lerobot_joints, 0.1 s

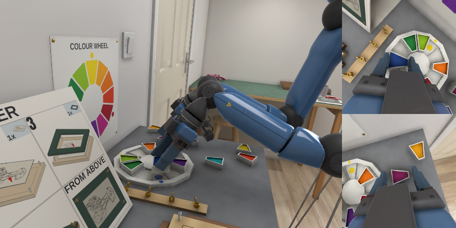R joints -5 10 104 -15 -79 22, 613 -225 858, 59 -20 -78, -33 -94 0, 70. L joints -28 21 90 -23 -84 40, 625 24 861, 56 15 -82, 26 -97 0, 55. Torso joints 624. Base. Camera 606 625 1182, -1 -95 -30, -100 -2 7
{"right_j1.pos": -5.1, "right_j2.pos": 10.0, "right_j3.pos": 104.2, "right_j4.pos": -15.0, "right_j5.pos": -78.8, "right_j6.pos": 22.4, "right_grip.pos": 75, "left_j1.pos": -28.0, "left_j2.pos": 21.4, "left_j3.pos": 89.8, "left_j4.pos": -23.1, "left_j5.pos": -84.4, "left_j6.pos": 39.6, "left_grip.pos": 59, "t1.pos": 623.6, "forward.pos": 0.0, "left.pos": 0.0, "turn_left.pos": 0.0}

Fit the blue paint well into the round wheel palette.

{"right_j1.pos": -5.0, "right_j2.pos": 9.4, "right_j3.pos": 102.0, "right_j4.pos": -15.1, "right_j5.pos": -76.1, "right_j6.pos": 23.1, "right_grip.pos": 75, "left_j1.pos": -28.2, "left_j2.pos": 21.2, "left_j3.pos": 87.6, "left_j4.pos": -23.7, "left_j5.pos": -83.0, "left_j6.pos": 40.9, "left_grip.pos": 47, "t1.pos": 623.6, "forward.pos": 0.1, "left.pos": 0.1, "turn_left.pos": 0.0}
